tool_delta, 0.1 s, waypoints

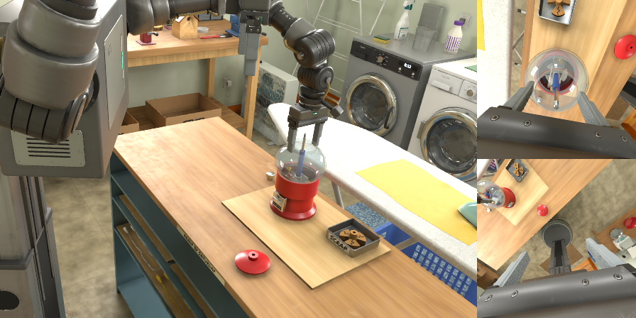R 35 249 823, 0 100 0, 7 0 -100, 110. L 237 598 1186, 0 100 0, -83 0 -56, 84. Base. Camera 828, 4 49 87, 100 -8 0

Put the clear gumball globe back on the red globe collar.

R500500500 L500500502500501500526 B501500500
